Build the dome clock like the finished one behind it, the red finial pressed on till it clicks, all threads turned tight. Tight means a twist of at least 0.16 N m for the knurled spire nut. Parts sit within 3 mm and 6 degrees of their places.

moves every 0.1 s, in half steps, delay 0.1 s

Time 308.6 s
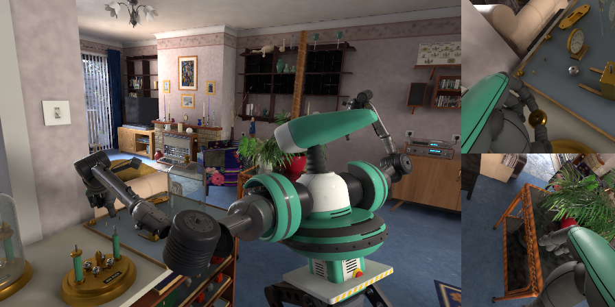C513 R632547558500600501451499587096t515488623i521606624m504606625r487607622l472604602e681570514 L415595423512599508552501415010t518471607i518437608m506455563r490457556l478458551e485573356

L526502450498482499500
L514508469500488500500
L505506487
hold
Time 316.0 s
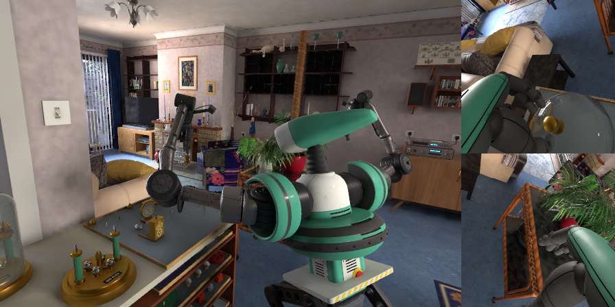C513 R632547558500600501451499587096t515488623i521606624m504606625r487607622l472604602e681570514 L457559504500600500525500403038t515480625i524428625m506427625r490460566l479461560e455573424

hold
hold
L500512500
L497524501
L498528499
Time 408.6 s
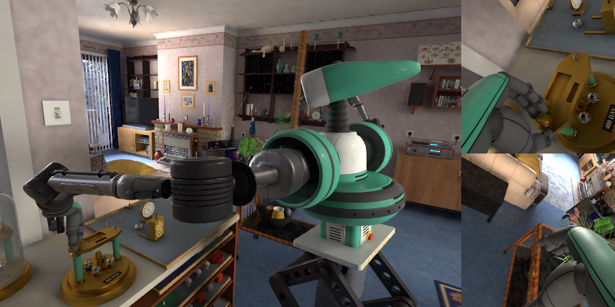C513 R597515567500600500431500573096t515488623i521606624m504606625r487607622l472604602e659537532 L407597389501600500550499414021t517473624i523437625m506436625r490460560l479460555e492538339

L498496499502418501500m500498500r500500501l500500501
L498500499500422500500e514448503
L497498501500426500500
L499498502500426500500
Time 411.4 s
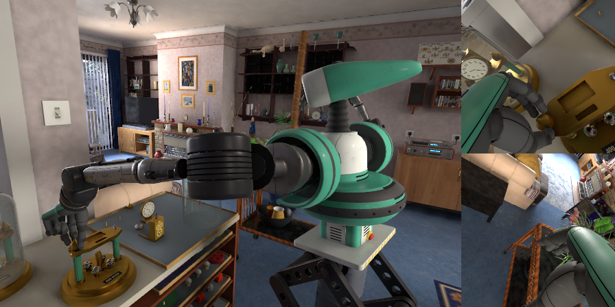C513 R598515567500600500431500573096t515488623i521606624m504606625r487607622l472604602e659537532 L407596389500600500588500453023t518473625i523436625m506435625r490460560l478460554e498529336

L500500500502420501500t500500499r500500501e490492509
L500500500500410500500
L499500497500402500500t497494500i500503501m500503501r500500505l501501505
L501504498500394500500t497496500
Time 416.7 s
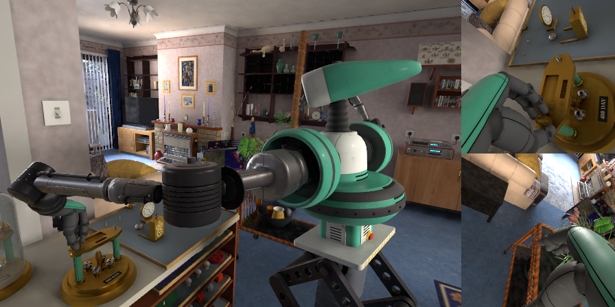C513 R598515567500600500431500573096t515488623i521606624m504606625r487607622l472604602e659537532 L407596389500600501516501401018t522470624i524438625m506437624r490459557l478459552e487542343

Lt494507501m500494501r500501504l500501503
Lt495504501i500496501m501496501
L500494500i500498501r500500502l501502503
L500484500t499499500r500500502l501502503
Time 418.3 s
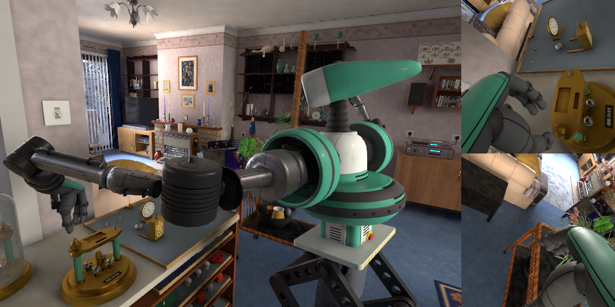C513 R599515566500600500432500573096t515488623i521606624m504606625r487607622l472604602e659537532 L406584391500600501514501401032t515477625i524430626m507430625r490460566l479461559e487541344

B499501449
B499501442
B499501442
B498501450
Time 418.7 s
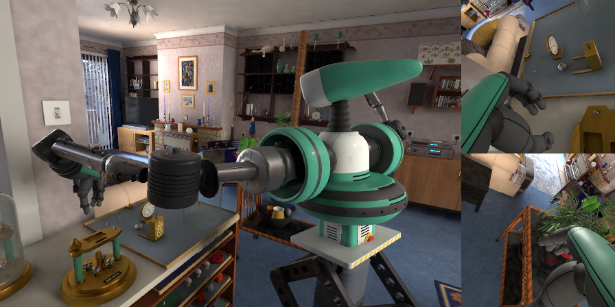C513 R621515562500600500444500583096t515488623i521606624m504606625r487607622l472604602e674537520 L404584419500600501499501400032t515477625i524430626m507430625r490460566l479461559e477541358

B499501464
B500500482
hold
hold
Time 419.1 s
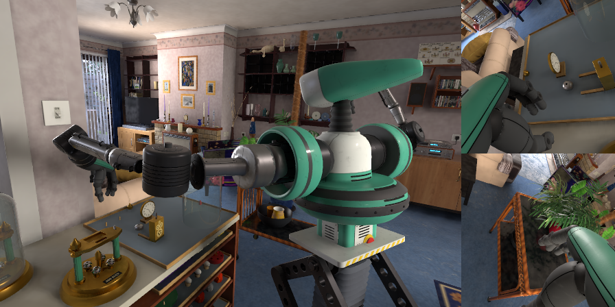C513 R634515558500600500452500588096t515488623i521606624m504606625r487607622l472604602e684537509 L404584435500600501490501401032t515477625i524430626m507430625r490460566l479461559e470541370

hold
hold
hold
R499510502e494514509 L500510500e499504502
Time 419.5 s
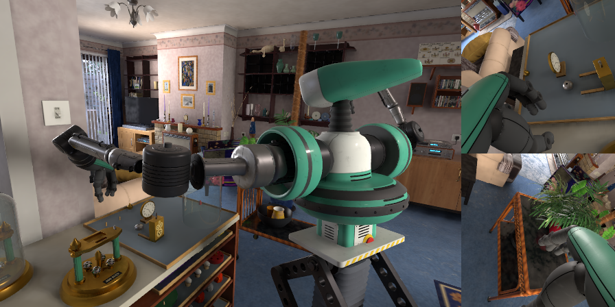C513 R633515558500600500452500588096t515488623i521606624m504606625r487607622l472604602e684537510 L404584435500600501490501400032t515477625i524430626m507430625r490460566l479461559e470541370

R499526504e489536517 L499528502e499514502
R498542506498500499500e488550519 L499542502498500499500e499526504
R499544504e496546511 L499540502e501528503
R501534498e496540509 L500532500e502526501
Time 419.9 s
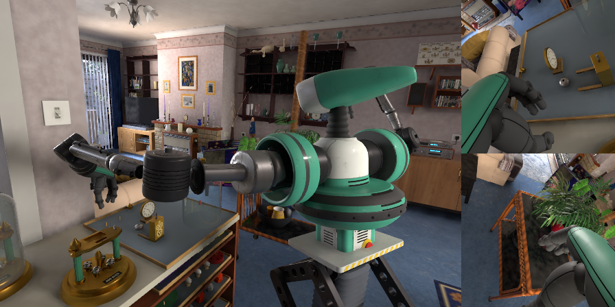C513 R633522559500600499452500588096t515488623i521606624m504606625r487607622l472604602e682543512 L404591435500600500490500400032t515477625i524430626m507430625r490460566l479461559e470544371

R503514493502500501500e498524506 L501516498502500501500e503516499
L501500496
R501496496
hold
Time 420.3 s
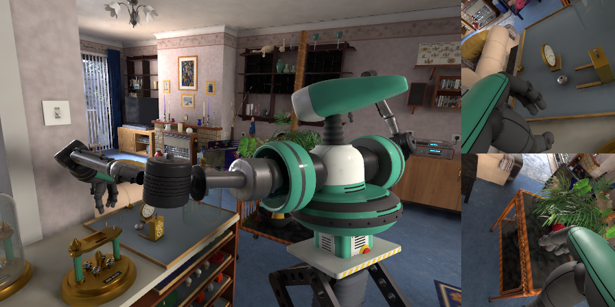C513 R633525559500600500452499588096t515488623i521606624m504606625r487607622l472604602e682549513 L404594435500600501490501400032t515477625i524430626m507430625r490460566l479461559e470548370

hold
L499500502
L497498512500494500500t500499500
L494496532500484500500
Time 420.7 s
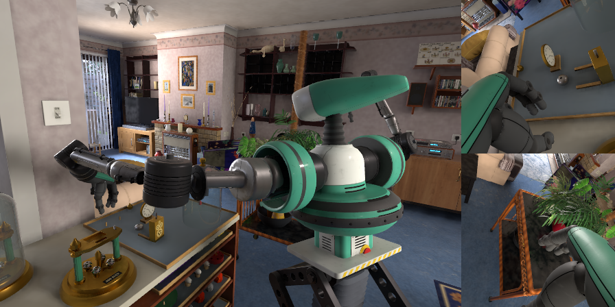C513 R633525559500600500452500588096t515488623i521606624m504606625r487607622l472604602e682549513 L404594435500600501491501400032t515477625i524430626m507430625r490460566l479461559e470548370

L490504552500474500500
L486520568500468500500
L485532576500464500500
R500500500 L485538578500462500500
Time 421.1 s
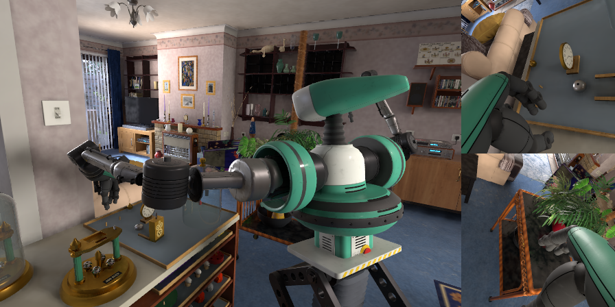C513 R633525559500600500452500588096t515488623i521606624m504606625r487607622l472604602e682548513 L401596447500600501511501401031t516476625i524430626m507430625r490460566l479461559e468550373

L485538578499462502500
L487540577499462502500
L487538577502462501500
L487536578502462501500
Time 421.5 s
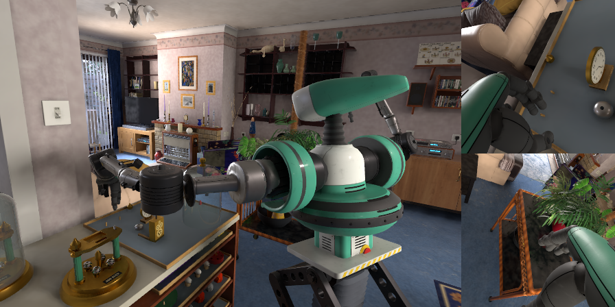C513 R633525559500600500452500588096t515488623i521606624m504606625r487607622l472604602e682549513 L398605464501600500538500408031t516476625i524430626m507430625r490460566l479461559e465556380

L487530578499462502500
L488528579499462502500
L488526579499462502500
L488524581499462502500
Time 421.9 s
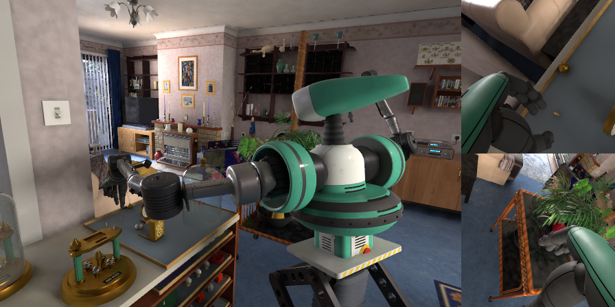C513 R633525559500600500452500588096t515488623i521606624m504606625r487607622l472604602e682549513 L395611481501600501563500422031t516476625i524430626m507430625r490460566l479461559e461565393

L490522582499460502500
L490520582499460502500
L491518578499462502500
L492518574499466502500
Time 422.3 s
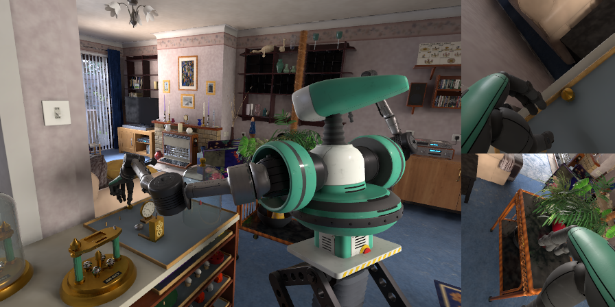C513 R633525559500600500452500588096t515488623i521606624m504606625r487607622l472604602e682549513 L393616499501600501582500443031t516476625i524430626m507430625r490460566l479461559e460572412

L494516564499470502500
L497514546499478502500
L496508526499486502500
L498504510
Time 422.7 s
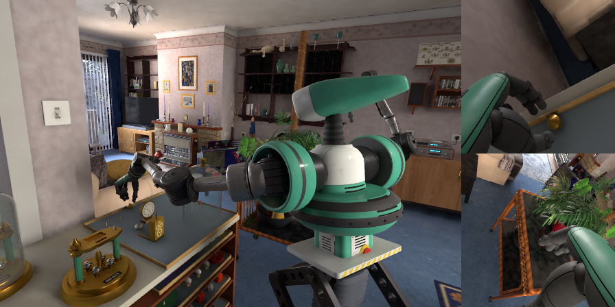C513 R633525559500600500452500588096t515488623i521606624m504606625r487607622l472604602e682549513 L391619511501600501592500460031t516476625i524430626m507430625r490460566l479461559e464573431

hold
hold
hold
hold
L501512498
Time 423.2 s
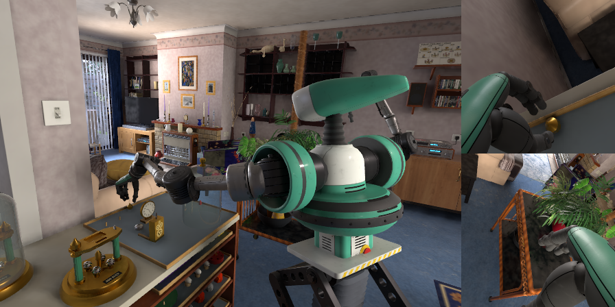C513 R633525559500600500452500588096t515488623i521606624m504606625r487607622l472604602e682549513 L391619512500600501592500462031t516476625i524430626m507430625r490460566l479461559e465573433

L501526498
L501528498
L500520500
L500516500
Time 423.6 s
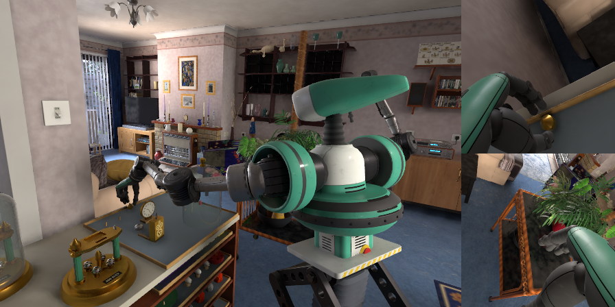C513 R633525559500600500452500588096t515488623i521606624m504606625r487607622l472604602e682549513 L391624511500600501592500461031t516476625i524430626m507430625r490460566l479461559e465574433

L501512498
L508506495
L516502491
L521502491
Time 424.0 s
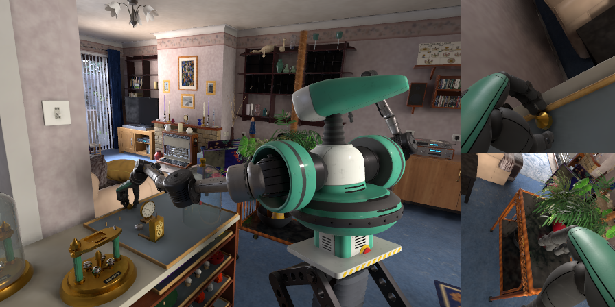C513 R633525559500600500452500588096t515488623i521606624m504606625r487607622l472604602e682549513 L392626511500600501592500462031t516476625i524429626m507430625r490460566l479461559e465575432

L523504490500500500500i500502500m500501500
L523504492
L519504490
L508504497
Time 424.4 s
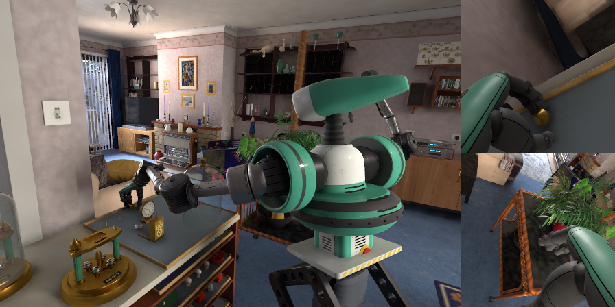C513 R633525559500600500452500588096t515488623i521606624m504606625r487607622l472604602e682549513 L397627509500600501592501462031t516476625i524430626m507430625r490460566l479461559e464577426

L493506502
L492504505
hold
hold
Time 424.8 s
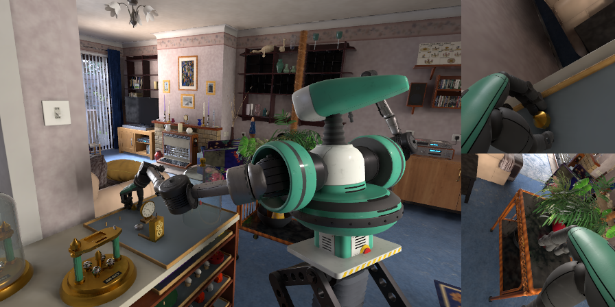C513 R633525559500600500452500588096t515488623i521606624m504606625r487607622l472604602e682549513 L397628509500600501592500462030t516476625i524431626m507430625r490460566l479461559e464578426

hold
L498502499t499495500i500506500m500505500
L497502501
Lt500495500i500507500m500505500
Lt500495500i500508499m500505500
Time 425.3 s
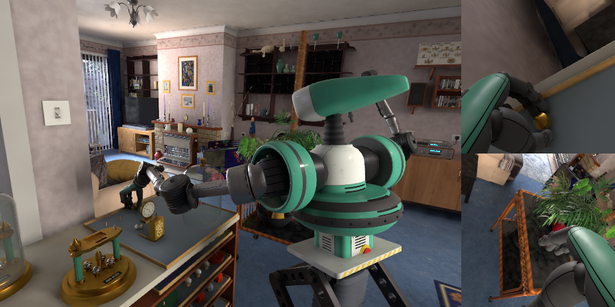C513 R633525559500600500452500588096t515488623i521606624m504606625r487607622l472604602e682549513 L396628509500600501592501462023t515472625i524434626m507434625r490460566l479461559e464578427

Lt500495500i500508499m500505500
Lt500500499m500501500
Lt501494498i499503499m500502499r500500499
Lt501488497i498505498m499505498r500500497l500500498
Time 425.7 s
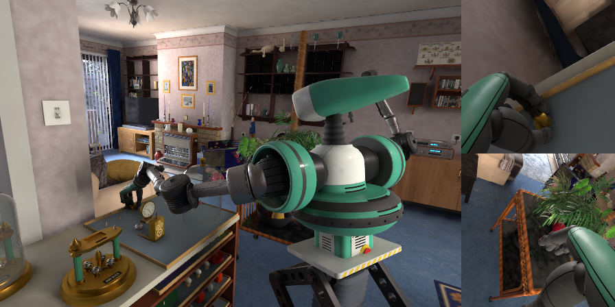C513 R633525559500600500452500588096t515488623i521606624m504606625r487607622l472604602e682549513 L396628509500600501592501462017t515470625i525439626m507438626r490460566l479461559e464578427

Lt502484495i498507497m499506497
L499496497i498508497r500500497l501500497
L499488497i498509497m500507497r500500497
L500478500t501486496l501499498
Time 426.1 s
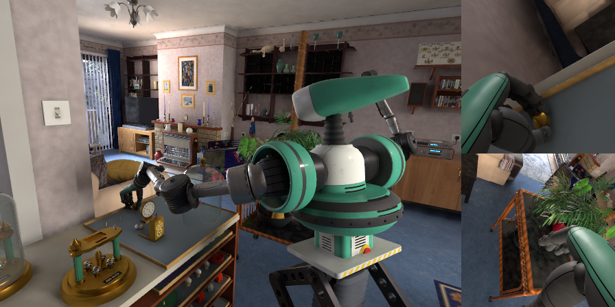C513 R633525559500600500452500588096t515488623i521606624m504606625r487607622l472604602e682549513 L396628509500600501592500462015t515468624i524439626m506438625r490460563l479461557e464578427

L500474500t501488497i499508498m500506498r500500497l500500498
L500482500t501490498i499507498m500505498l500500498
L500492500r500500497l500500498
Li499506498l500499498
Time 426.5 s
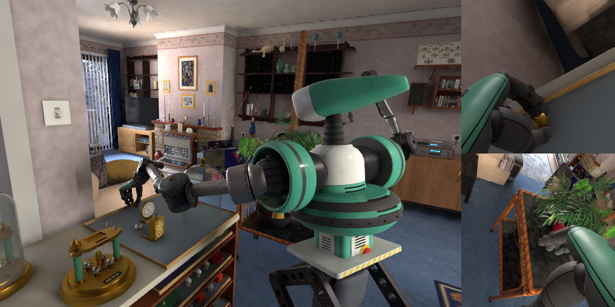C513 R633525559500600500452500588096t515488623i521606624m504606625r487607622l472604602e682549513 L396624509500600501592500462015t514469624i524440626m506438625r491460560l479460554e464576426

Lr499499498l500499498
L500496500
R501488496e499488497 L500484500
R504470495502500501500e502472494 L502466501502500501500r500498499l500499499e510488506
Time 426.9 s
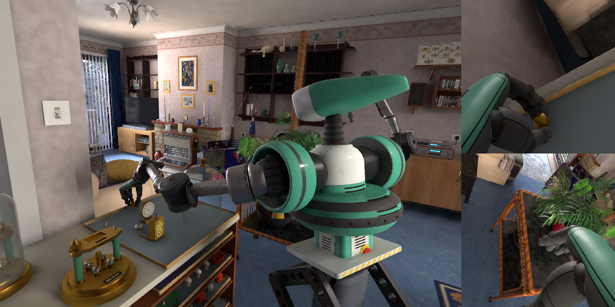C513 R633525559500600500452500588096t515488623i521606624m504606625r487607622l472604602e682549513 L396624509500600501592500462015t514469625i524440626m506438625r490459557l479459552e464576426

R502454494e500458496 L502450501e520480510
R501446496e496450499 L501446496e522472515
R503448499e496450499 L501452496t502487496m500506498r500499499e521468517
R499454502e497454497 L502458501t502486496i499507498e521466517
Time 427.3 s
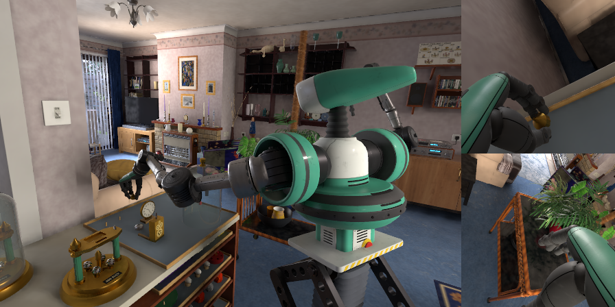C513 R634516558499600501452499588096t515488623i521606624m504606625r487607622l472604602e681540513 L396614509500600502592501462015t514469625i524440626m506438625r490458556l478458551e467572428

R499462504e500458496 L502464501t502485496e519464516
R499464504e499462497 L500466500t502487496e521462517
R499474502e505466493 L500476500t502490497i498506498m499506498e522462520
R499488502498500499500e505480493 L502492501498500499500e517480517
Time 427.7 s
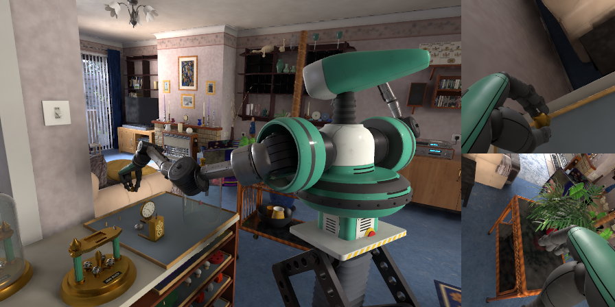C513 R633507558499600501452499587096t515488623i521606624m504606625r487607622l472604602e681531512 L396605509500600502592501462015t515468624i525440626m507438626r490457556l478458551e471564432

Le509500510
Lm500505498
hold
hold
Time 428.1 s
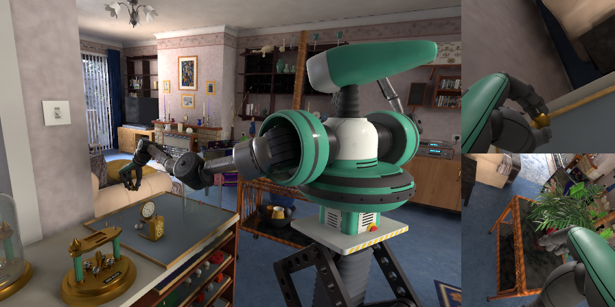C513 R633506558500600500452500587096t515488623i521606624m504606625r487607622l472604602e682528511 L396605509500600501592500462015t515469624i524439626m506439625r490457556l478458551e474562434

R501498498 L501496498
B501497506
B503490517
B506482532
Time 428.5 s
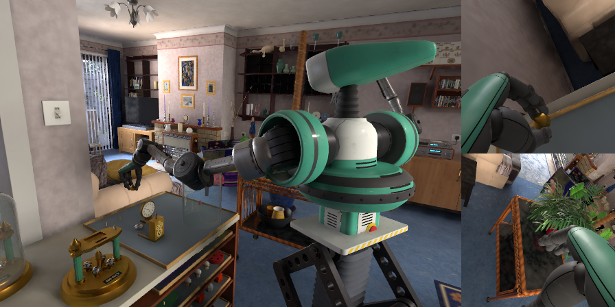C513 R633505559500600500451500587096t515488623i521606624m504606625r487607622l472604602e681528512 L396604508500600501593500462015t515469624i524440626m506439625r490457556l478458551e474562434

B508475545
B510470556
B513465564
B514462570
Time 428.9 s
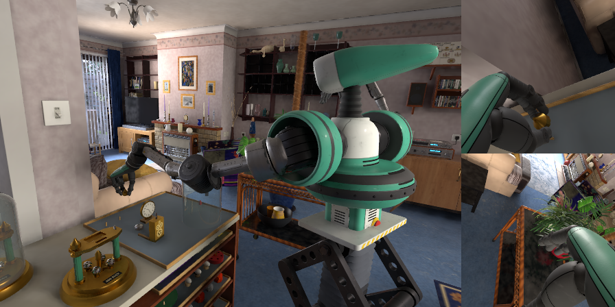C513 R622505572500600500440500580096t515488623i521606624m504606625r487607622l472604602e676528531 L394604491500600501597500474015t515469624i524440626m506439625r490457556l478458551e480562427

B514461573
Lt500489497i500505499 B514462572
B514464568
B512467562
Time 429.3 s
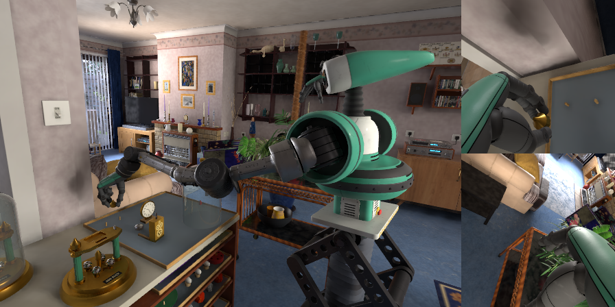C513 R600506590500600500424500565096t515488623i521606624m504606625r487607622l472604602e662528562 L395604462500600501600500496015t515469624i524439626m506439625r490457556l478458551e493562418

B510472553
B507478541
B505485527
B502493512
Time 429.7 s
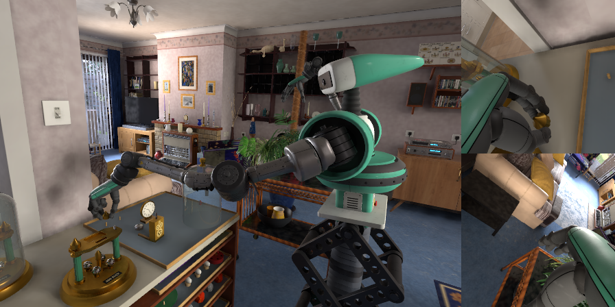C513 R581506601500600500415500552096t515488623i521606624m504606625r487607622l472604602e647528583 L399604441500600501599500512015t514469624i525440626m506438625r490457556l478458551e504562413

hold
hold
hold
hold
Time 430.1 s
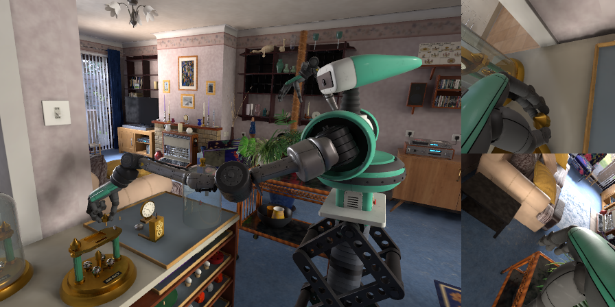C513 R579505601500600500414500550096t515488623i521606624m504606625r487607622l472604602e645528585 L400604438500600501599500514015t514469624i525440626m506438625r490457556l478458551e505562412

hold
L508482495500496500500t502489497i498506498
L518466481500490500500
L532460463500486500500
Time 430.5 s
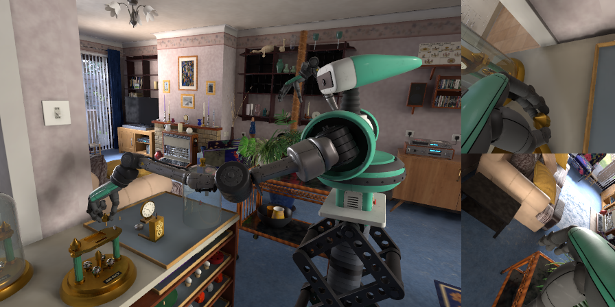C513 R579506601500600500414500551096t515488623i521606624m504606625r487607622l472604602e645528585 L401603438500600501599500515015t514469624i524440626m506438625r490457556l478458551e506562411

L546460449500482500500
L554460439500480500500t502487496m500506497
L554464433500480500500t502485496i499507498m500507497
L549472435500482500500
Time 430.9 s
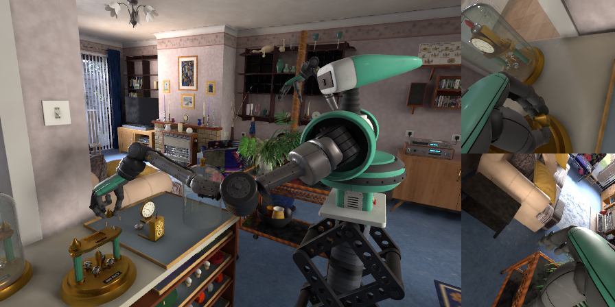C513 R579505601500600500414500551096t515488623i521606624m504606625r487607622l472604602e645528585 L410594428499600501596501528015t514469624i524440626m506438625r490457556l478458551e510566398

L540480442501484498500
L528490457499488497500i499508497
L517500472499492497500
L510502487
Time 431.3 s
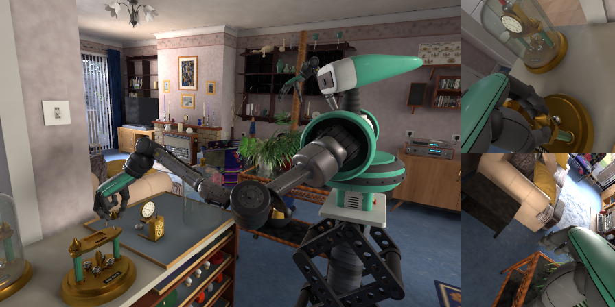C513 R579505601500600500414500551096t515488623i521606624m504606625r487607622l472604602e645528585 L419590416498600501592501539015t514469624i524440626m506438625r490457556l478458551e515567387

L503500497500498500500
hold
hold
hold
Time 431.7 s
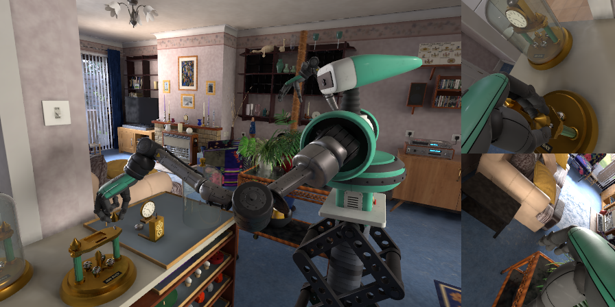C513 R579505601500600500414500551096t515488623i521606624m504606625r487607622l472604602e645528585 L420591414499600501591501541015t514469624i525441625m506438625r490457556l478458551e516567385

hold
L501500498
L500500496t503485495i498506498
hold
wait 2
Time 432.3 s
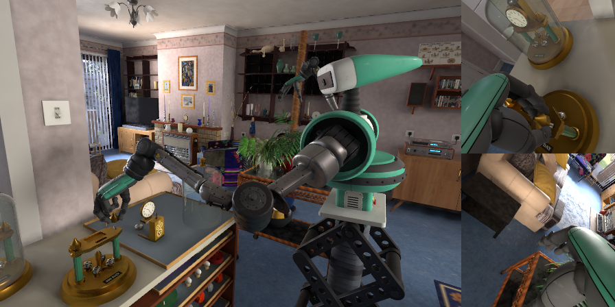C513 R579505601500600500414500551096t515488623i521606624m504606625r487607622l472604602e645528585 L420591414499600501591501541015t515469624i524440626m506438625r490457556l478458551e516567385

L502506501
L502514501
L500514500
L500512500t502488496
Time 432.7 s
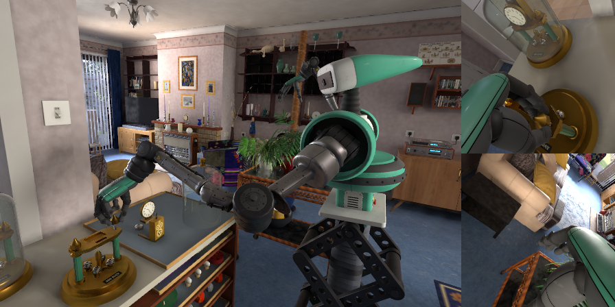C513 R579505601500600500414500551096t515488623i521606624m504606625r487607622l472604602e645528585 L420593414499600501591501541015t515469624i524440626m506438625r490457556l478458551e517568385

L500510500t501490497i499506498m500505497
L500510500m500505498
hold
hold
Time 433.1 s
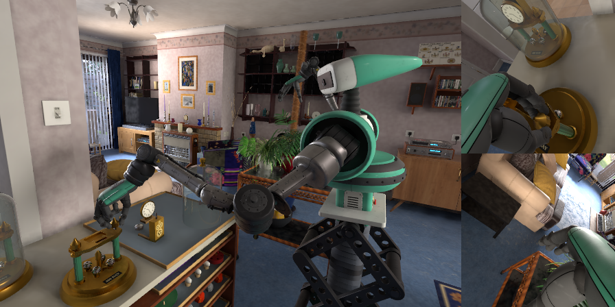C513 R579505601500600500414500551096t515488623i521606624m504606625r487607622l472604602e645528585 L420595414499600501591501541015t515469624i524440626m507438625r490457556l478458551e517568385

hold
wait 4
L500500500
L501502498500506500500t502488497m499506498
L501502498500538500500
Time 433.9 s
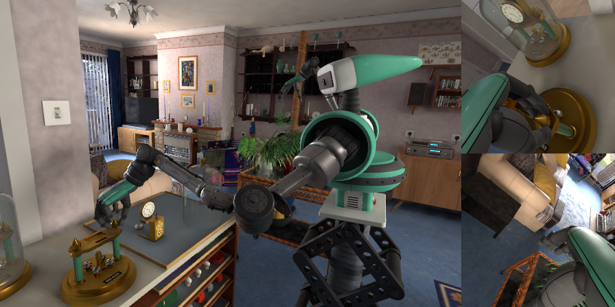C513 R579505601500600500414500551096t515488623i521606624m504606625r487607622l472604602e645528585 L420595414499600501591501541015t515469624i524440625m507438625r490457556l478458551e517569385

L499498497500572500500e520482454
L501496498500588500500t501487496m500506497
L501496498502592501500t500485496i499507498m500507497
L500496500502592501500t500483495i498508498
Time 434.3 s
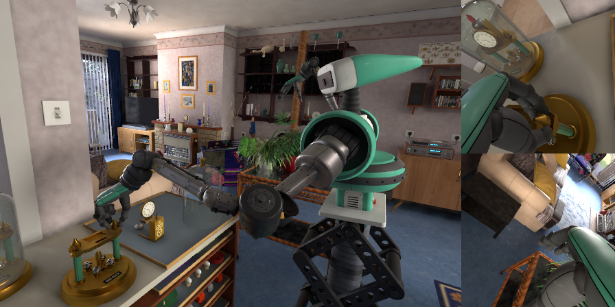C513 R579505601500600500414500551096t515488623i521606624m504606625r487607622l472604602e645528585 L420596414499600500600501497015t516469624i524440626m506439625r490457556l478458551e520566378

L500496500502590501500
L500494500502590501500t499485495
L498494499499590502500t499489497i499505498m500505498
L498496499499582502500t500496499i500502499m500502499
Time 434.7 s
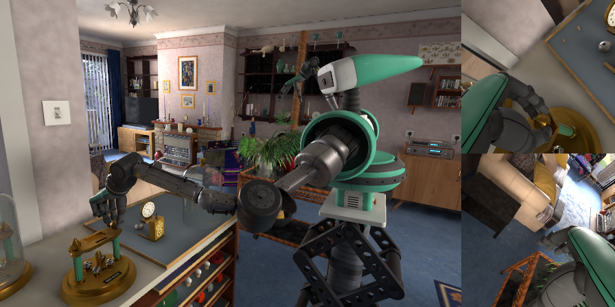C513 R579505601500600500414500551096t515488623i521606624m504606625r487607622l472604602e645528585 L420596413500600501576501436015t516469624i523440626m506439625r490457556l478458551e518563380

L500496500502574501500t500501500i500499500m500499500
L499496502502548501500i500499500
L499496502500496500500t499502500i500499500m500498500
L500498500498452499500t499501500i500498500m500497500
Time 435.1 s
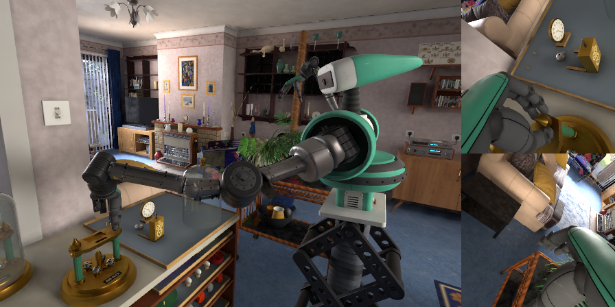C513 R579505601500600500414500551096t515488623i521606624m504606625r487607622l472604602e645528585 L420595413499600501535502406019t517472625i524438626m506438625r490457556l478458551e508555392

L503498499500432500500t499502499i500496500m500496500
L502498501500416500500
L499500502500402500500t500501500i500496500r500502502l500501502e542532458
L499502502502396501500t499500500i500498500r500501503l500501503
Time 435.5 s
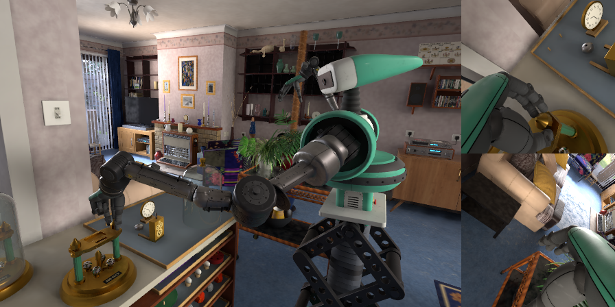C513 R579505601500600500414500551096t515488623i521606624m504606625r487607622l472604602e645528585 L420595413499600500574501433025t516474624i524435626m506434625r490457556l478458551e517563380

L499502502502394501500t499499500r500500505l501503504
L499500502502392501500r500501506l501501505
L501500503500390500500i500501499r500501503
L500498500501388498500r500500502l500500503
